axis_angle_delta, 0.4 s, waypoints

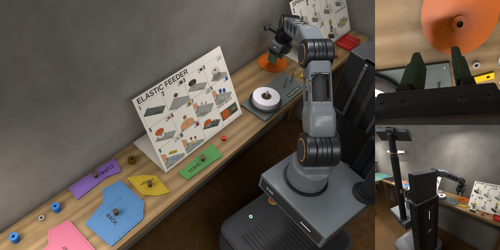R -257 -492 878, 3 -13 -99, -99 -14 -1, 42. Base. Camera 826 333 1906, -39 -53 -75, -81 58 0

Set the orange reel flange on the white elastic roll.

position: -3.5 -4.4 -3.1; rotation: -0.98 0.03 -0.17 2.0
base: 0.0 0.0 0.0
